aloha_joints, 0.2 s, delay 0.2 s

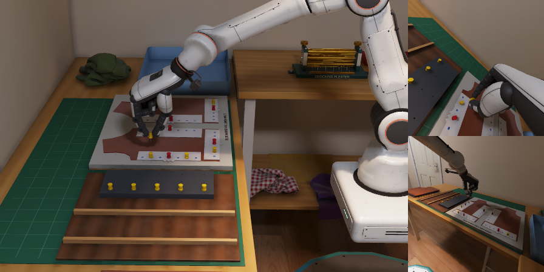R joints 7 14 103 -10 26 -13, 711 -71 102, 5 -13 -99, 100 0 5, 0, tips 21 52 176, 23 79 178, 9 63 90, -14 60 80, -31 59 72. Torso joints 347. Base. Camera 562 1293 785, 0 -89 -46, -100 0 1
[0.119, 0.245, 1.796, -0.173, 0.456, -0.231, 0.00, 0.021, 0.052, 0.176, 0.023, 0.079, 0.178, 0.009, 0.063, 0.090, -0.014, 0.060, 0.080, -0.031, 0.059, 0.072, 0.347, 0.000, 0.000, 0.000]

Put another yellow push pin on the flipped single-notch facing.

[0.303, 0.159, 1.904, 0.129, 0.460, -0.655, 0.00, 0.023, 0.070, 0.170, 0.026, 0.062, 0.171, 0.009, 0.064, 0.090, -0.014, 0.061, 0.080, -0.030, 0.059, 0.072, 0.347, 0.000, 0.000, 0.000]
